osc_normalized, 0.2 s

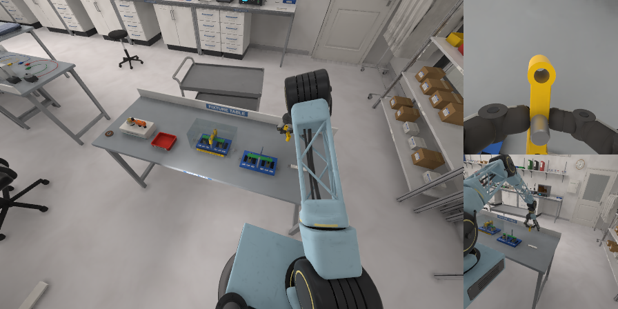R 878 118 127, 2 -4 -100, 32 -95 4, 12, tips 0 -20 158, 30 101 174, 0 14 160, -30 99 175. Base. Camera 11 226 963, 56 18 -81, 31 -95 0

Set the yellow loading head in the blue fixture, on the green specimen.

[-0.257, 0.155, 0.103, -0.003, 0.000, -0.096, 1.00, 0.000, 0.000, 0.000, 0.000, 0.008, -0.008, 0.000, 0.000, 0.000, 0.000, 0.000, 0.000, 0.000, 0.000, 0.000]
